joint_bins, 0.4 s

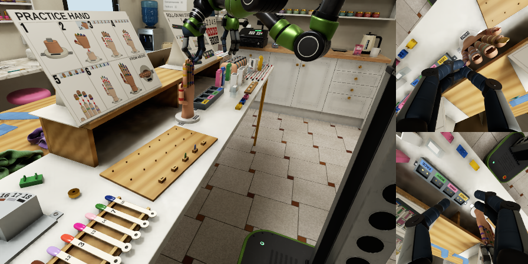R joints 17 5 119 -15 -87 -160, 493 -378 271, 0 0 -100, -75 66 0, 45, tips 0 -31 146, 12 31 147, -12 31 147. L joints -45 48 48 -39 -97 -94, 581 -180 251, -5 2 -100, 68 73 -1, 0, tips 0 4 145, 12 -5 146, -12 -4 146. Torso joints 814. Base. Camera 171 727 433, 34 -82 -46, -92 -40 4

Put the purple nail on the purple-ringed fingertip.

128 128 128 128 128 128 91 128 128 128 128 128 128 128 128 128 131 122 140 136 129 126 0 128 128 128 128 128 128 128 128 128 128 128 128 128
